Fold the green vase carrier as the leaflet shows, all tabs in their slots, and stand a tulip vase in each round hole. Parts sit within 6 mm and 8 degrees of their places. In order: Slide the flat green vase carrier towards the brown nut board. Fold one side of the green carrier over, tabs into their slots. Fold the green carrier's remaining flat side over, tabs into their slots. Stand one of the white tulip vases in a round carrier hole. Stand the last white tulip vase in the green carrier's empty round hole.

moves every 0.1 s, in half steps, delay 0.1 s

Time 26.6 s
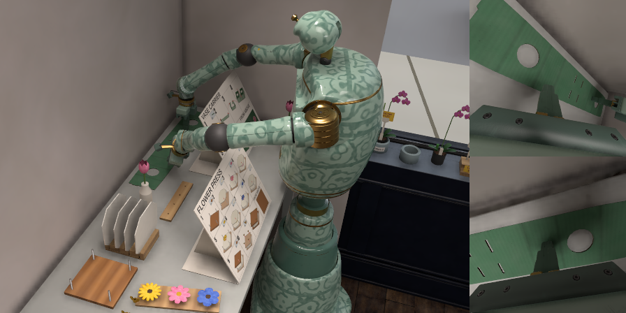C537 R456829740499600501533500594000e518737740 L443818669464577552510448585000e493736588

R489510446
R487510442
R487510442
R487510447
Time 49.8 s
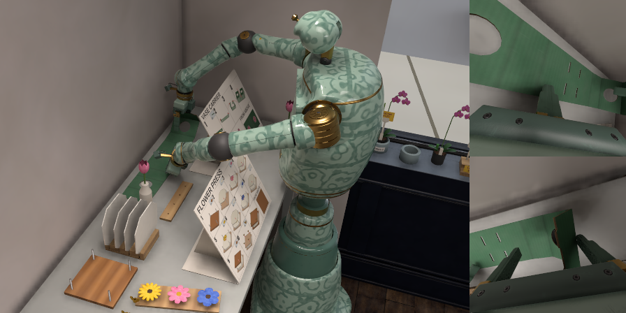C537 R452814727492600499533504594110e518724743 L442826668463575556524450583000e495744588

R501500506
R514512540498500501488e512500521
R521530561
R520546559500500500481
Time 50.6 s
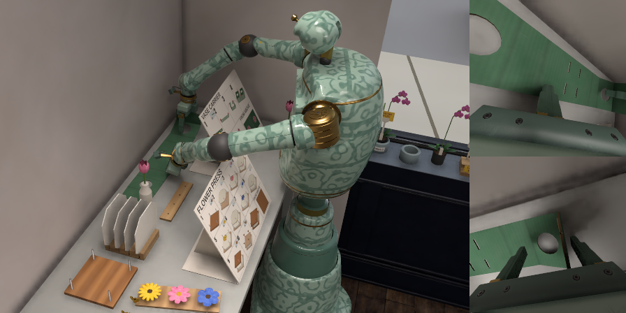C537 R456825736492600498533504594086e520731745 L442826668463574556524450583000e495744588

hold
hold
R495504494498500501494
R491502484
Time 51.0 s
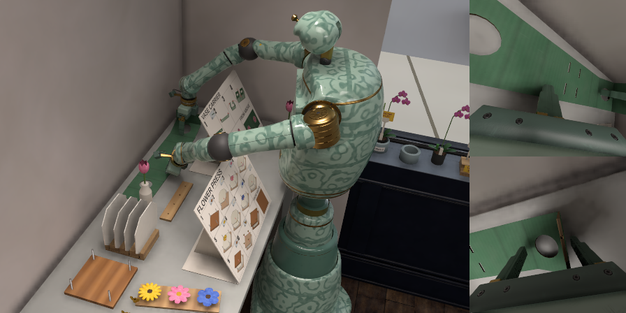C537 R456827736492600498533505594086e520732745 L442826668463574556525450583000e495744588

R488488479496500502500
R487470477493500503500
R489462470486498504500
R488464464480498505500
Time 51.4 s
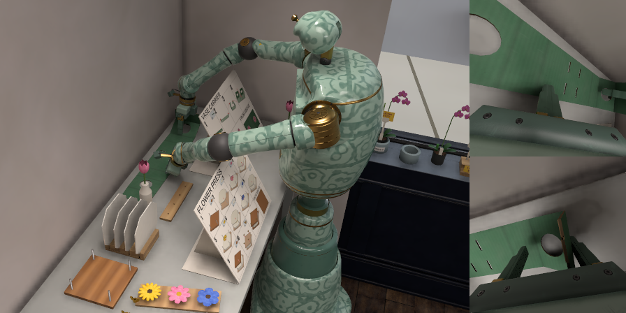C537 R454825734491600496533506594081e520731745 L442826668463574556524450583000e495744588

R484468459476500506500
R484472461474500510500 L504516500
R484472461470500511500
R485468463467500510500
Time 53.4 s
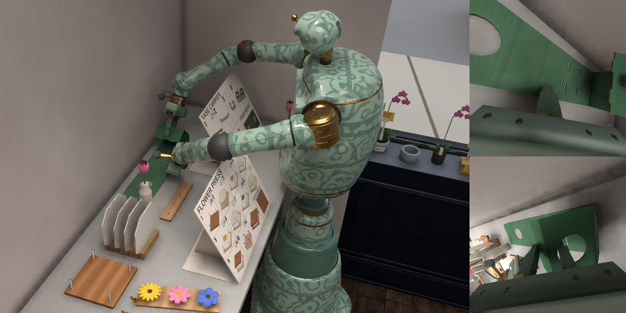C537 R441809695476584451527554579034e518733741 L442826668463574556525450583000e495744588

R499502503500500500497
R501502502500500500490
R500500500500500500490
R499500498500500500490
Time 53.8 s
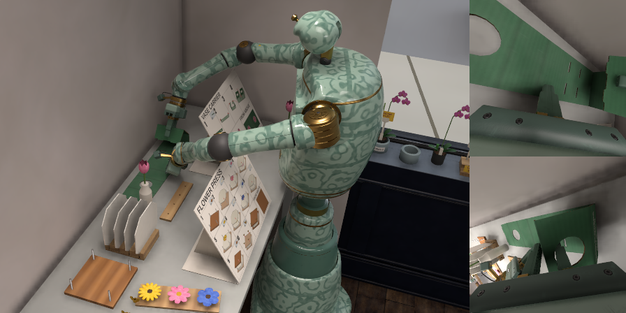C537 R441810695476584452528553580025e518734740 L442826668463574556525450583000e495744588

hold
hold
hold
R498500501500500500497
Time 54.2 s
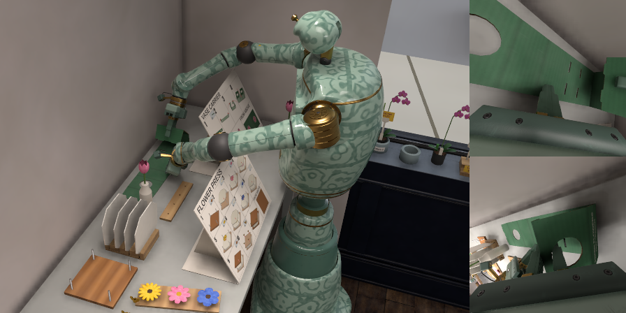C537 R441810695476584452527553580016e518734740 L442826668463574556525450583000e495744588

hold
R499508498509502496500
R498522495523502492500
R497530493532500488500
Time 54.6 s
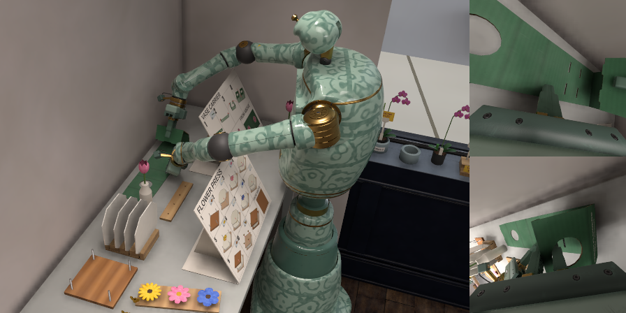C537 R441811695477587455529550582016e517734739 L442826668463574556525450583000e495744588

R496532495538500487500
R497534499538500487500
R498534501538500487500
R499534503537500485500 L504516500
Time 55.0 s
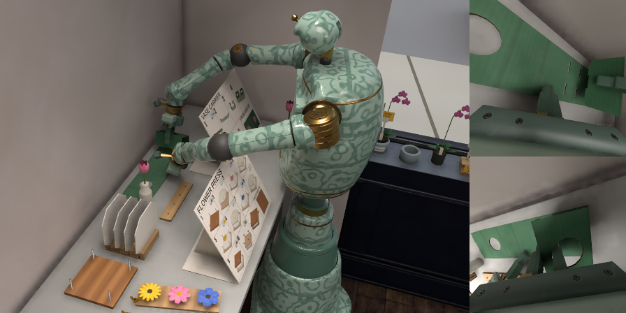C537 R441818694485597479532525592016e511731728 L442826668463574556525450583000e495744588

R498532505538500487500
R500528504529500491500
R499524503514500496500
R499518503
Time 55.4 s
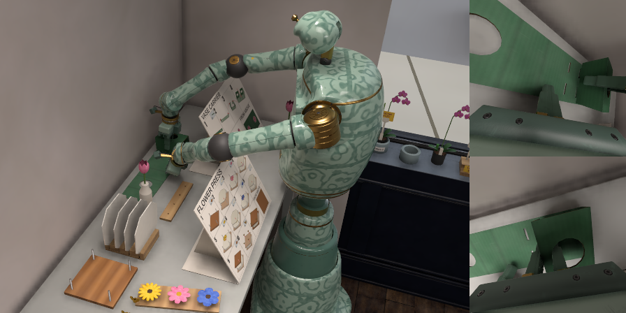C537 R441823694493600502533501594016e507735712 L442826668463574556525449583000e496744588

hold
hold
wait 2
R501506506
R503506512
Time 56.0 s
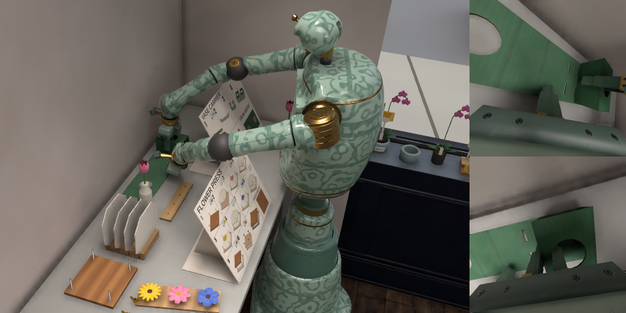C537 R441824695493600502533500594016e507737710 L442826668463574556525450583000e495744588

R505506515
R505506515
R503506512
R503506512
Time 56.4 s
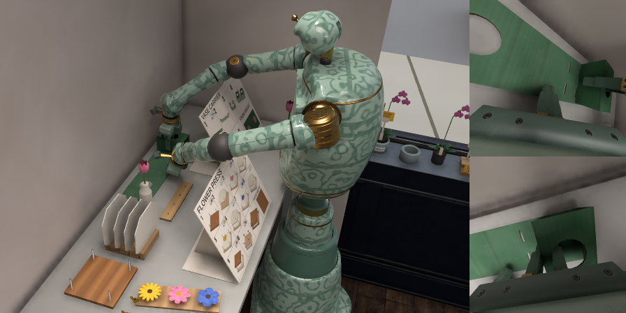C537 R442824696493600502533501594016e508736713 L442826668463574556525450583000e495744588

R501504508
R501504508 L504514500
R501504506
R499506503
R499510503
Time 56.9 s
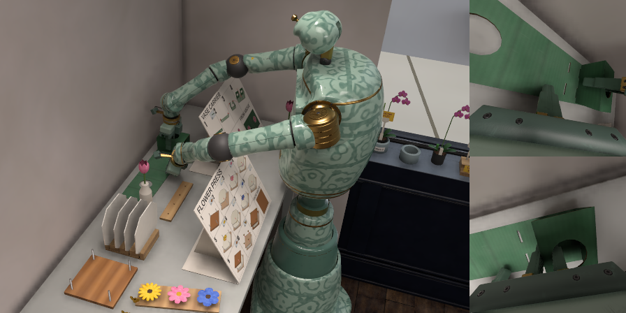C537 R442824697493600502533501594016e508736713 L442826668463574556525449583000e495744588

R498512501 L504516500
hold
hold
hold
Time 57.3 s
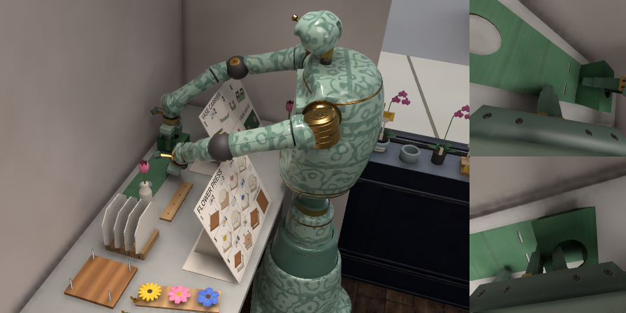C537 R442825697493600502533500594016e508737712 L442826668463574556525450583000e496744588

R499506503499500498524
R498498501 L504514500
R500478500 L504500500
R503452497500500500500 L504482500499500498510e497498484
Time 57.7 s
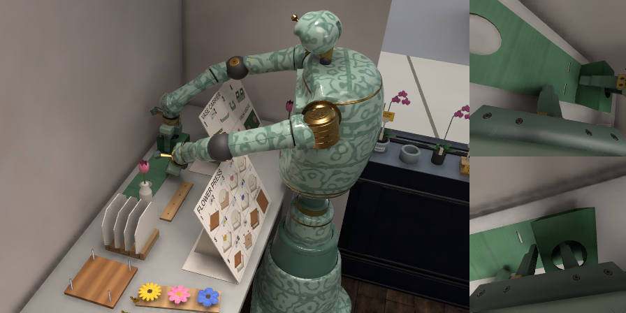C537 R442825697494600502533500594040e508737712 L442826668463574556525450583000e495744588

R505430498 L503462497495500494507e493482479
R507422497500500500491 L501444488492500488500e485460482
R506434493495506498500 L496424477487498482500
R503452492491514495488 L494412463484498474540
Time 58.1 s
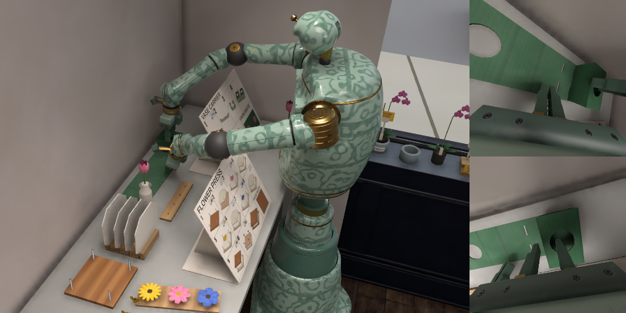C537 R442811697493600502533500594031e507726719 L442818666468579553521452585004e494740585

R502470486486520493500 L491408451481498469540
R503480479486524493489 L489410441481498469540
R503490472486526493500 L486416431481498469540
R501496469486524493494 L484426426483498473540
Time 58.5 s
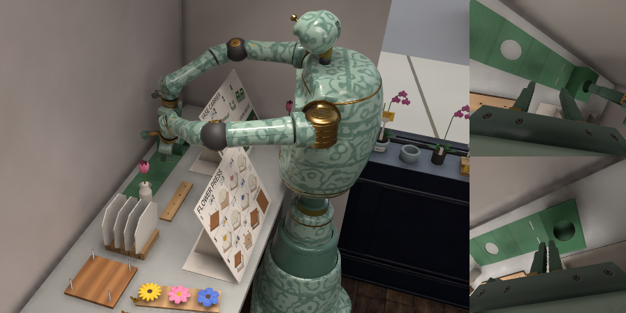C537 R443805693497600494547507588006e507722721 L440799656484590541510460591064e491728579

R503502468487520495500 L483444433489498481532
R502502471489514496500 L486464449493500490500
R502500481495508498500 L491482471498500495500
L498494490
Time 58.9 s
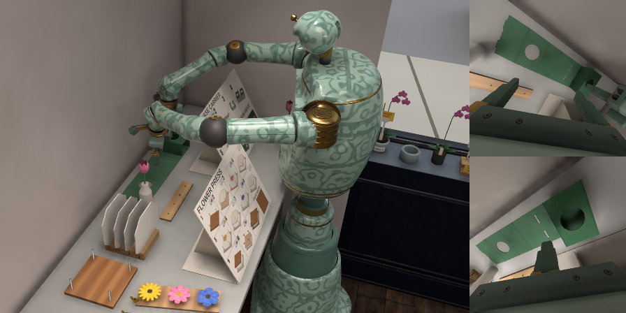C537 R443805688499599486558512581000e507724719 L437790644494593535505465594110e490722575

hold
hold
hold
hold
R504498498
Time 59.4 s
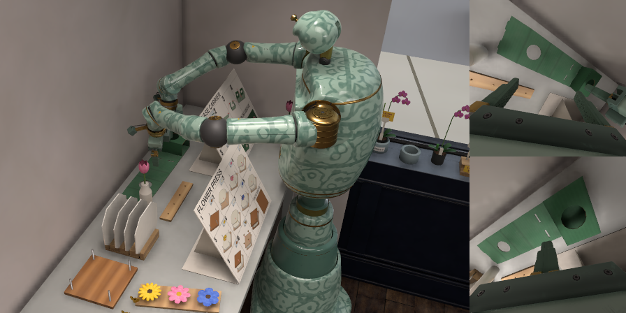C537 R443805687499599486559512580000e507724719 L436789643495594535504465594110e490722575

hold
hold
hold
B500500496
B501498483
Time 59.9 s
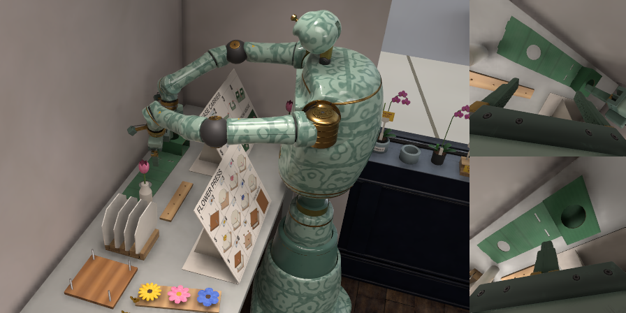C537 R443805687499599486559512580000e507724719 L436789643495594535504465594110e490722575

B501496465
R502500504 B502494449
B502493438
B503493433
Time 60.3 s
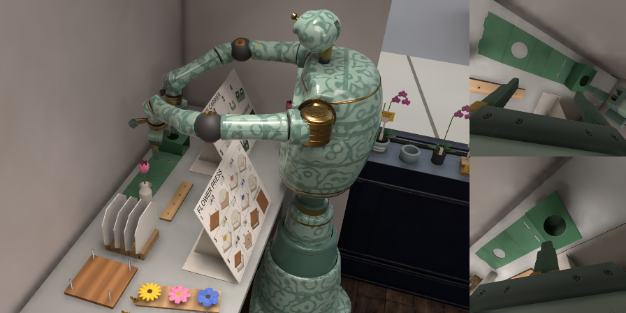C537 R447805696499599486564512576000e514724727 L436789653497593535510465593110e485722585

B503493434
B502494442
B501495455
B501497472
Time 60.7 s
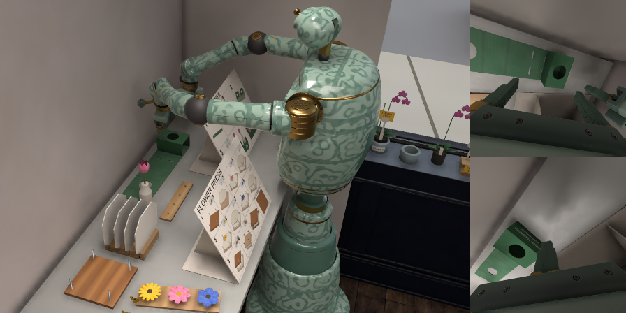C537 R461805728496599486578512561000e531724742 L442789688504594535529465589110e476722607

hold
L499500496500500500500
hold
L501498499
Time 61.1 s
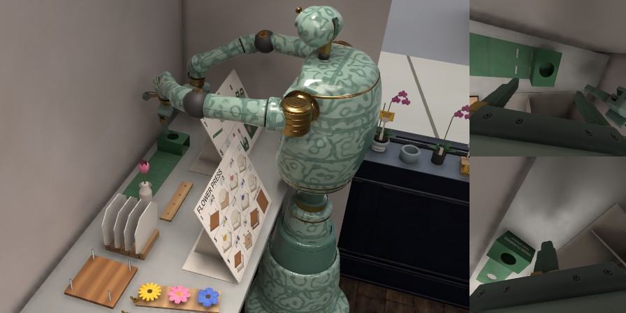C537 R466805734495599486581512557000e536724745 L445789695506594534534466588110e475721614

hold
hold
hold
R497498491499504501500 L492504477496500501500
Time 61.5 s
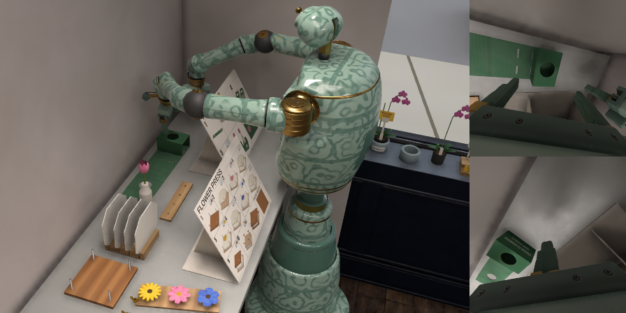C537 R466805734495599487581512557000e536724745 L445789695506594534534466588110e475721614

R496498484496508501500 L482508454491500503500
R492498474494512503500 L470518430489500502500
R489500464494514503500 L465528415487500501500
R485502457493516501500 L464538408487500501500
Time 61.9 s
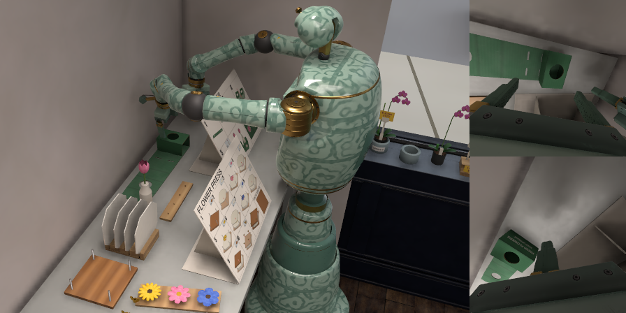C537 R465805731493599484584514552000e536724745 L441791687505595530534470589110e474721609

R483504453493516501500 L464540408489498502500
R483504453491516503500 L464542411489498502500e497512462
R485504451493516504500 L464542414489500502500e498514469
R483506453493518504500 L464544414490500501500e500518470
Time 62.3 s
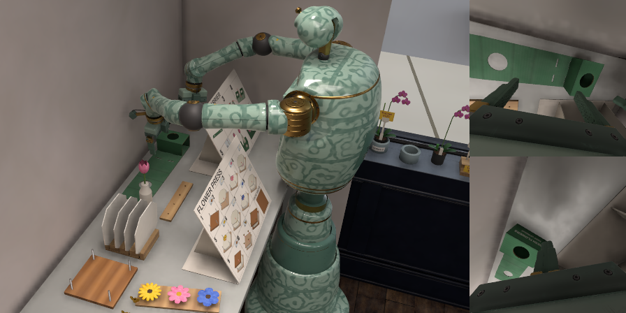C537 R461806722490598480589518542000e534725741 L433799668504598522534478592110e473724600

R483508453493516504500 L466548414490500501500
R483510455491516503500 L465550415489498502500
R485510457491516503500 L466552417489500502500
R486510464493516504500 L466556419489500502500
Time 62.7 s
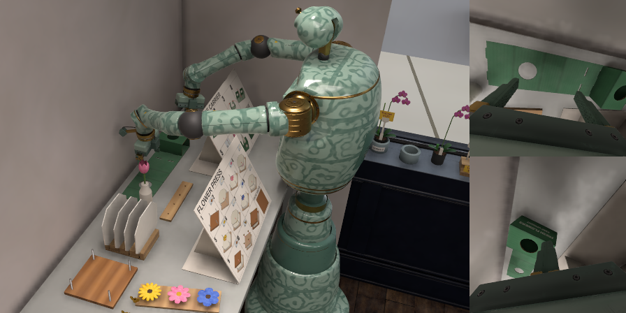C537 R457807712485596477593521530000e532727737 L426809650503599514533486593110e473729595

R488512470493516504500 L469558425489500502500
R492512477494514503500 L477554443490498504500
R496512487496510501500 L486544461491498503500
R499508493 L494530479
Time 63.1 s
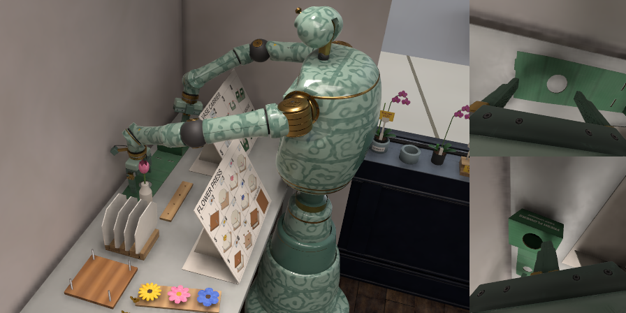C537 R455810706481595474595524518000e531729734 L419821635501600507533493594110e474737595

R500506497 L497516491
R500502497 L499506499
hold
L500500500
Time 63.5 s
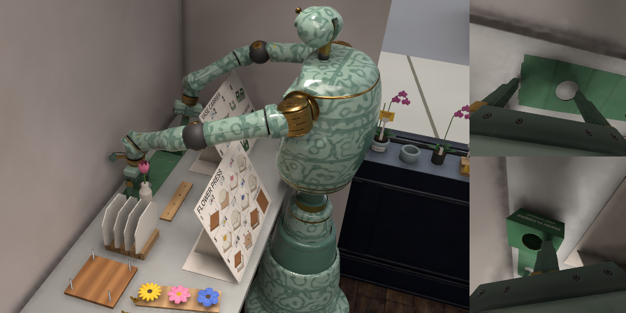C537 R454812705480594473596525516000e531730733 L418825632501600505533495594110e475741597

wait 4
L501498501
hold
hold
L500498500
hold
hold
R503502500
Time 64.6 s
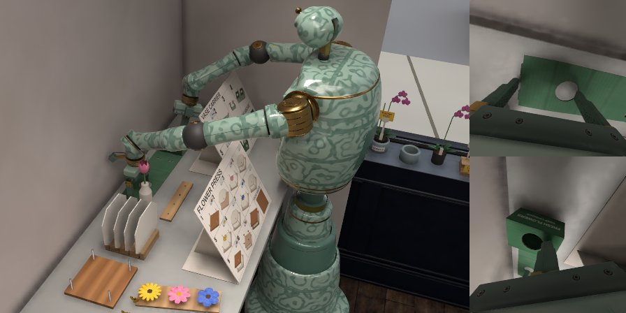C537 R454812705480594473596525516000e531730733 L418825633501600505533495594110e476741598

R501508499
R503514497
R502516496
R501514499
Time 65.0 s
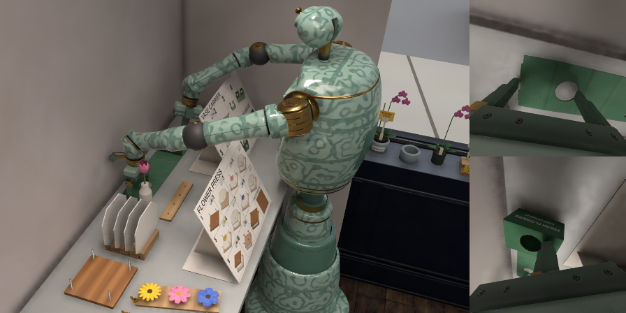C537 R455813705480594473596525516000e530731733 L418825633501600505533495594110e476741598

R501516499
hold
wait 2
L500504500
L501506499
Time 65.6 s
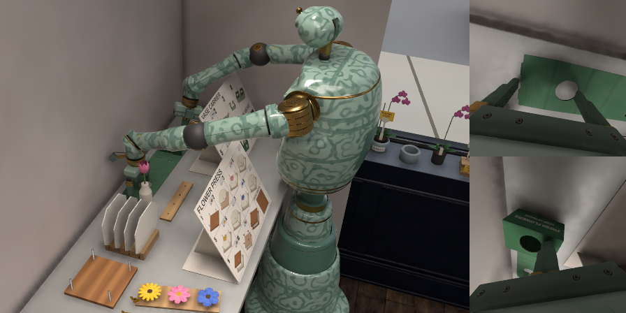C537 R455814705479594474595525516000e530732733 L418825633501600505533495594110e476741598

L501510499
L500512500
L500512500
L500512500
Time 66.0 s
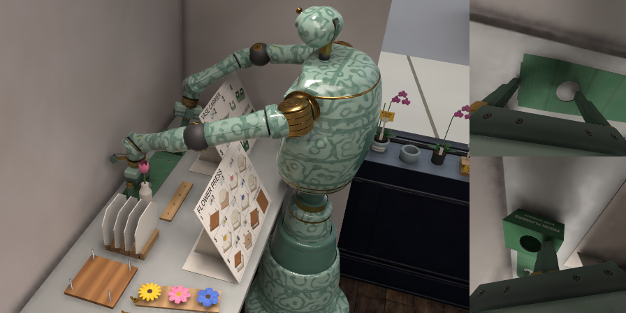C537 R455814705479594474595525516000e530732733 L419827632501600505533495594110e476742598

L500500500
hold
L497500500
hold
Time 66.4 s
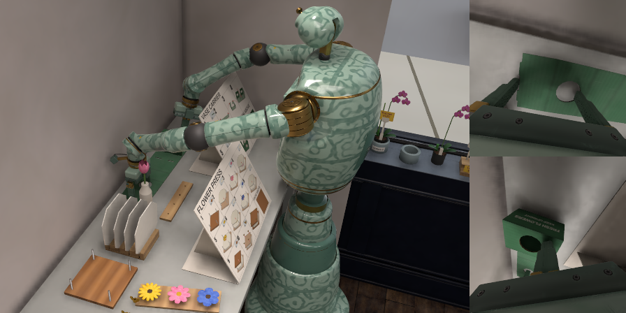C537 R455814705479594474595525516000e530732733 L419827632500600504533496594110e476742598

hold
hold
L503500509
L505500517
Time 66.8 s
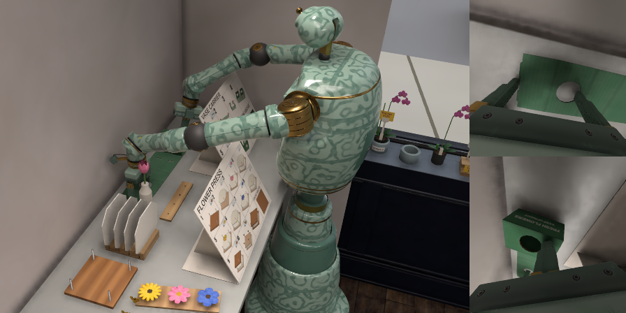C537 R455814705479594474595525516000e530732733 L419828632501600505533495594110e476742598

L504502516
R501516499
hold
hold
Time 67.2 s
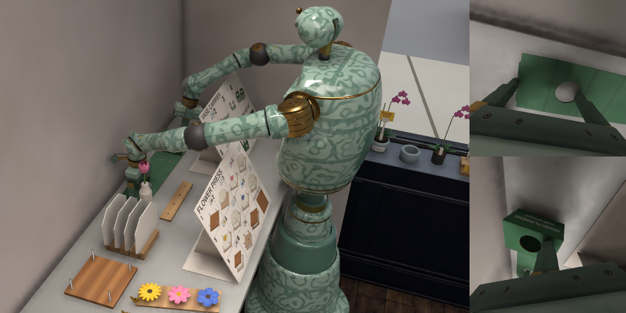C537 R455814705480594474595525516000e530732733 L419828633500600503533497594110e476742599

R501514499 L502490511
L502478511
L502466514
L505460517
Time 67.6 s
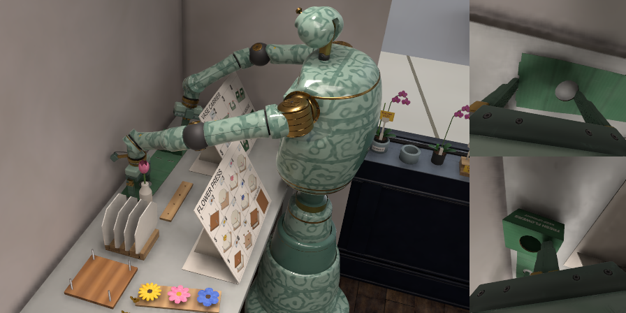C537 R455814705480594474596525516000e530732733 L419825633500600503533497594110e476741598

L508458523
L510462529
L511472536
L511482536
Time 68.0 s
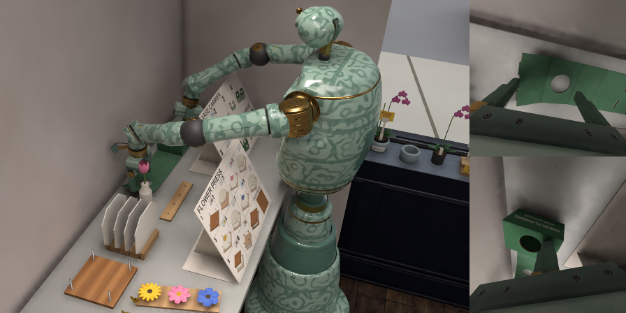C537 R455814705479594474596525516000e531732733 L420817636500600503533497594110e474735594

L502490511
R501516499 L491496478
L485512460
L486530461
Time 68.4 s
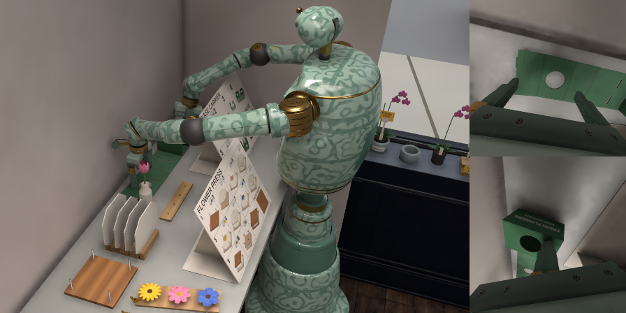C537 R455814705479594474595525516000e531732733 L420815636501600505533495594110e474734594

L490544471
L494548484
L497534494
R503514497
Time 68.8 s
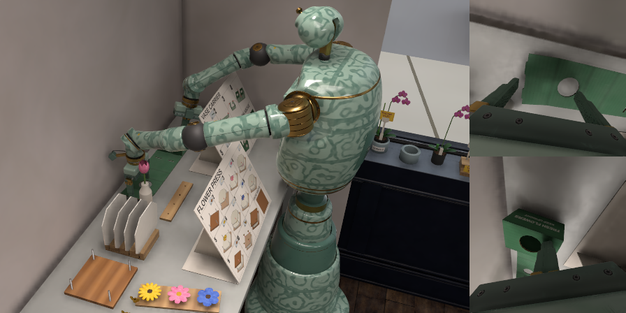C537 R455814705479594474595525516000e531732733 L419824631501600505533495594110e475739594

hold
hold
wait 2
L497500500
L496502501
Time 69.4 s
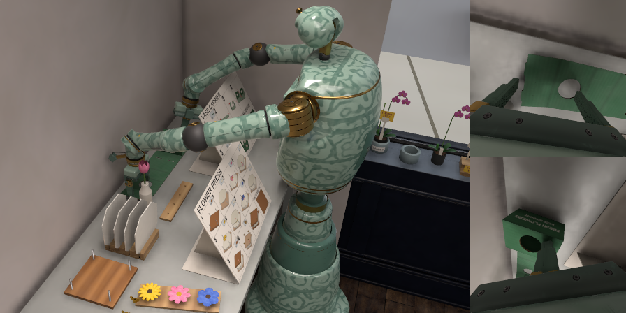C537 R455814705479594474595525516000e531732733 L419824631501600505533495594110e475740595

hold
hold
hold
L501512504
L502520511
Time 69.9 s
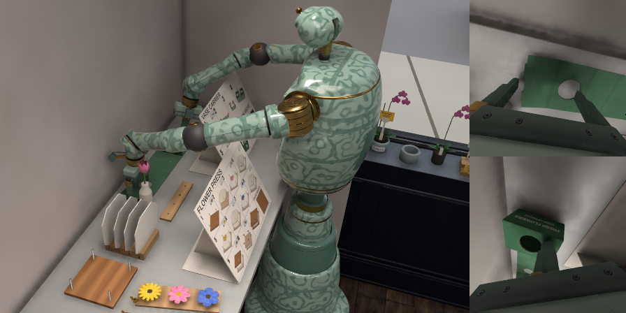C537 R455814705479594474595525516000e531732733 L418824631501600505533495594110e475741596

L505518517
L504506519
L505490517
L506476521e492474494
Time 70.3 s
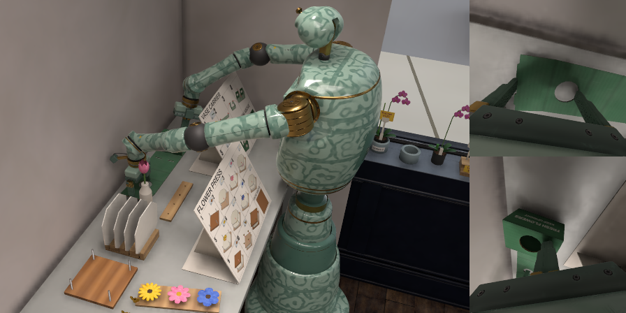C537 R455814705479594474595525516000e531732733 L419827633501600504533496594110e476743599

R502514496 L511468533
L515466543
R502516496 L522468562
L527474576504502499500
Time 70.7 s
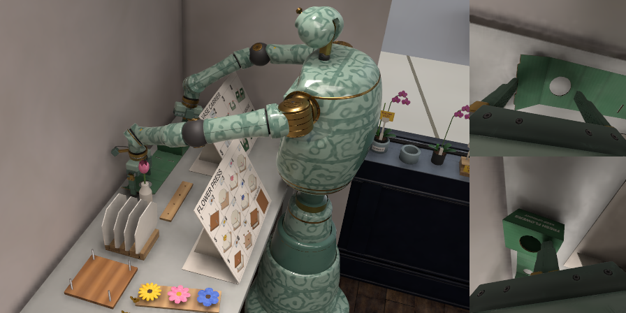C537 R455814705479594474595525516000e530732733 L420821637500600503532497595110e475737598

R502516496 L524490573
L519508559
L517520545
L511524533
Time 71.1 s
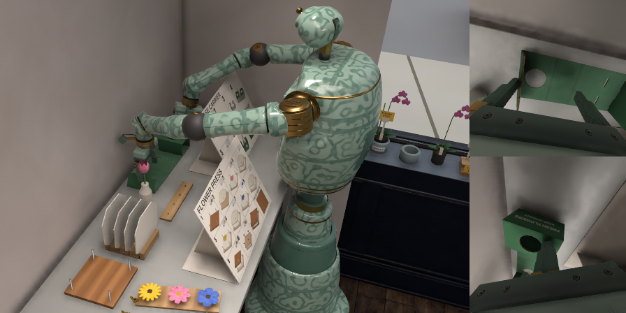C537 R455814705479594474595525516000e531732733 L425818651500600504533496594110e475736604

L506520521
L503514509
L496502490
R502514496 L487492471
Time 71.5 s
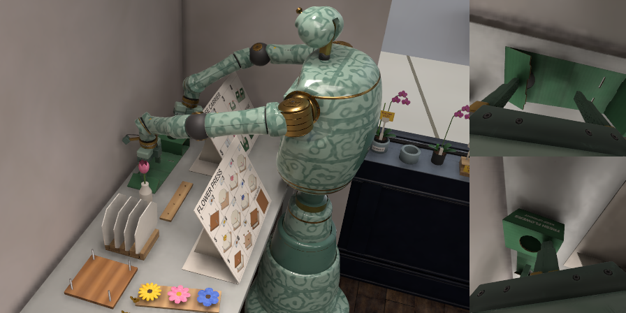C537 R455814705479594474595525516000e531732733 L427822655500600504533496594110e476739609

L480498455501500504500
L479512451504500510500
R502516496 L486530467506498516500
L492538486508498517500e498504469
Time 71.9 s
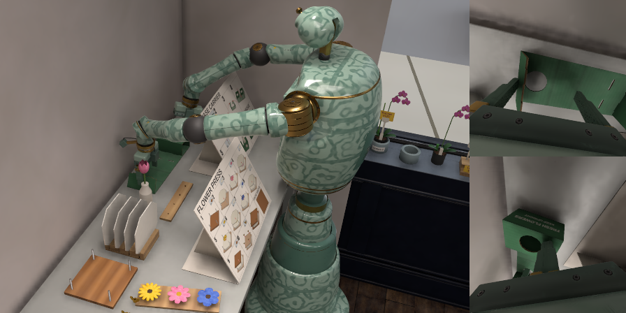C537 R455814705479594474595525516000e531732733 L424822648497600505534496594110e475738601

L500530506
L502512514501500504500
L502504514
hold
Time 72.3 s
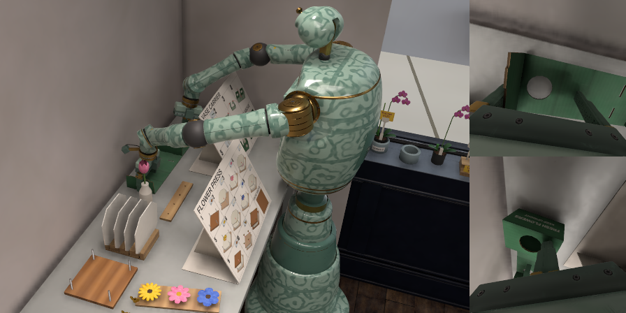C537 R455814705479594474595525516000e530732733 L423827647488599508533496594110e475739598

hold
L502490509
L502478511
L505466514
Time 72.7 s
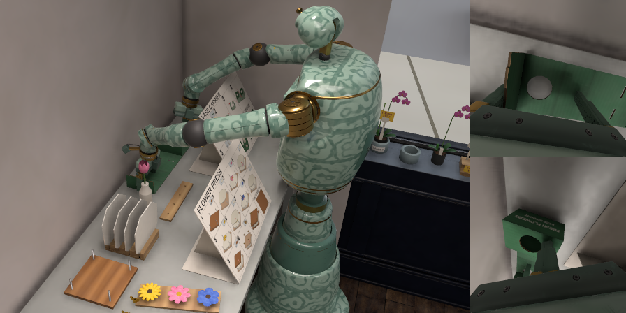C537 R455814705480594474595525516000e530732733 L423827647488599507533497594110e475738598

L506458519
R502514496 L508452523
L509452527
L510456534
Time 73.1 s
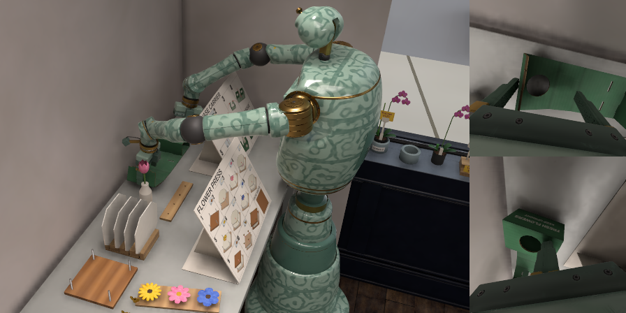C537 R455814705480594474595525516000e530732733 L424819648488599507533497594110e473733596

R502516496 L511464536
L511476536
L509486527
L496498496
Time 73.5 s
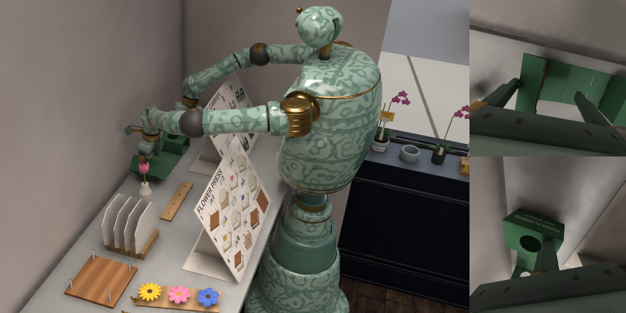C537 R455814705479594474595525516000e531732733 L426811654488599508533497594110e473729597

L485512460501500499488
L477532440e503512465
L480548443503500500486e502522473
R502514496 L486562461
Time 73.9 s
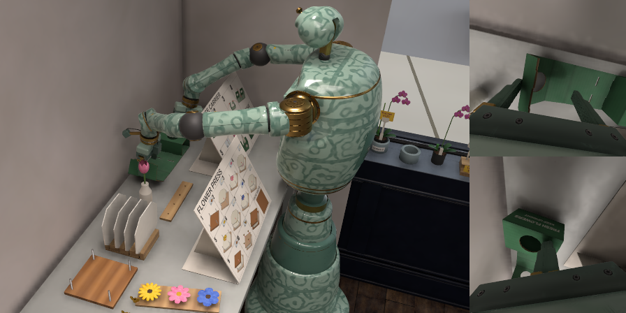C537 R455814705479594474595525516000e531732733 L424813649488599509533496594098e473730593

L492568480500500500500
L497544494
L499518499
hold
